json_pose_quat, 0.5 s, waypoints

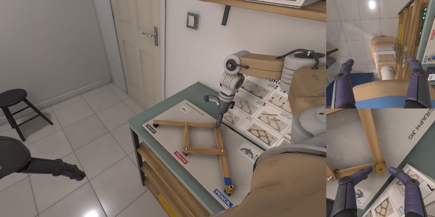R 314 -596 71, 0 0 -100, 48 -88 0, 37, tips 0 -27 145, 0 26 146. L 284 48 350, -1 0 -100, 0 -100 0, 126, tips 0 75 146, 0 -74 147. Base. Head -40 42. Camera 81 -58 637, 57 -48 -67, -64 -77 0
{"right": {"position": [0.314, -0.596, 0.071], "rotation": [0.001, 0.969, 0.249, 0.000], "gripper": 0.037, "thumb": [0.000, -0.027, 0.145], "index": [0.000, 0.026, 0.146]}, "left": {"position": [0.284, 0.048, 0.350], "rotation": [0.002, -1.000, -0.001, 0.004], "gripper": 0.126, "thumb": [0.000, 0.075, 0.146], "index": [0.000, -0.074, 0.147]}, "base": [0.000, 0.000, 0.000], "head": [-0.700, 0.735]}

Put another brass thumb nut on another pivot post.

{"right": {"position": [0.312, -0.594, 0.136], "rotation": [0.001, 0.921, 0.390, 0.002], "thumb": [0.000, -0.028, 0.145]}, "left": {"position": [0.283, 0.048, 0.350]}, "head": [-0.698, 0.735]}
